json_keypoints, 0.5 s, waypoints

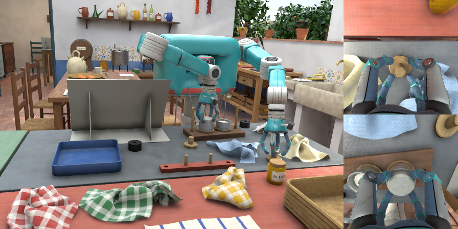R 316 -61 85, -1 0 -100, -76 -65 0, 51, tips 0 -32 123, 32 0 123, 0 32 123, -32 0 123. L 637 77 38, 23 -6 -97, 63 -76 19, 44, tips 0 29 123, 28 0 123, 0 -29 123, -28 0 123. Base. Camera 1489 -644 452, -91 32 -26, 32 95 4
{"right": {"points": [317.1, -61.5, 204.8, 343.3, -38.5, 84.7, 289.4, -84.0, 84.9], "thumb": [0.0, -31.5, 122.7], "index": [31.8, 0.0, 122.7], "middle": [0.0, 32.4, 122.8], "ring": [-32.0, 0.0, 122.9]}, "left": {"points": [610.0, 84.1, 154.8, 657.3, 53.2, 44.2, 617.4, 101.3, 32.1], "thumb": [0.0, 28.5, 123.3], "index": [28.4, 0.0, 123.2], "middle": [0.0, -28.6, 122.9], "ring": [-28.1, 0.0, 122.7]}, "base": [0.0, 0.0, 0.000]}

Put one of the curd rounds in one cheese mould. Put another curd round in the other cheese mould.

{"right": {"points": [317.0, -61.4, 205.1, 346.1, -36.1, 85.0, 286.6, -86.4, 85.2], "thumb": [0.0, -36.1, 122.6], "index": [36.1, 0.0, 122.6], "middle": [0.0, 36.5, 122.9], "ring": [-36.4, 0.0, 122.8]}, "left": {"points": [610.1, 84.1, 155.1, 652.7, 59.0, 43.1, 622.3, 95.6, 33.8], "thumb": [0.0, 19.5, 123.3], "index": [20.0, 0.0, 123.3], "middle": [0.0, -21.4, 123.0], "ring": [-21.4, 0.0, 122.7]}, "base": [0.3, 0.0, 0.000]}
